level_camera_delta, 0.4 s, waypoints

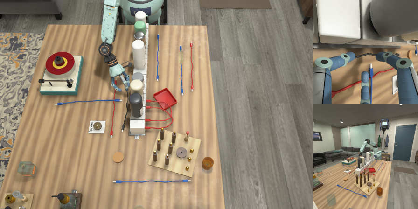R -197 1409 931, 38 74 -56, -50 -34 -80, 50, tips 0 -34 146, 28 17 147, -29 15 146. Base. Camera 1469, 0 87 50, 100 0 0

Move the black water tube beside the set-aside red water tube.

R499505502500500500503t500501500i501500500m500501500
